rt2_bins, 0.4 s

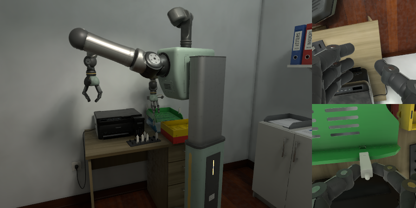R 626 -171 186, -7 3 -100, -95 30 7, 11, tips 0 -12 142, 23 78 145, 0 17 146, -23 78 145. L 443 424 375, -1 0 -100, 50 87 0, 29, tips 0 25 145, 23 -22 147, 0 -22 147, -23 -23 147. Base. Camera -792 818 582, 80 -57 -19, -58 -81 -1

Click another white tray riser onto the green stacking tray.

0 128 129 138 128 128 128 227 128 125 128 128 128 128 128 132 128 128 128 128 128 128 128 128 128 128 196 128 128 128 128 128 128 128 128 128 128 128 128 128 128 128
